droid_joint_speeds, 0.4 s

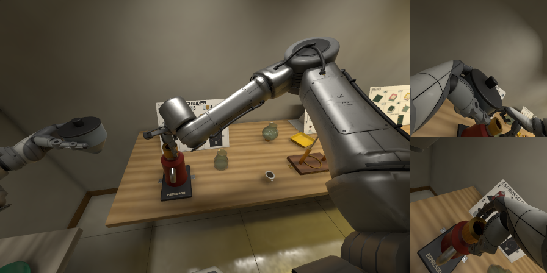R joints 103 43 -98 127 54 -66 103, 563 34 221, -1 1 -100, 96 28 0, 71, tips 11 7 134, 25 94 136, 7 95 135, -11 43 71. L joints 7 88 -20 126 32 5 133, 563 281 338, 15 -98 -15, -99 -15 0, 98, tips 9 7 133, 26 -109 135, 7 -107 135, -11 -106 132. Torso joints 660. Base. Head -13 39. Camera 138 -17 610, 76 -17 -63, -22 -98 0

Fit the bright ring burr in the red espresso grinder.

[0.22, -0.52, 0.09, -0.37, 0.96, -1.00, 1.59, 0.32, 0.000, 0.000, 0.000, -0.001, -0.004, 0.000, 0.000, -0.004, 0.000, 0.000, 0.000, 0.000, 0.00, 0.00, 0.00, 0.00, 0.00, -0.01, 0.00, 0.20, 0.000, 0.000, 0.000, 0.000, 0.000, 0.000, 0.000, 0.000, 0.000, 0.000, 0.000, 0.000, -0.001, 0.000, 0.000, 0.000, 0.00, 0.00]
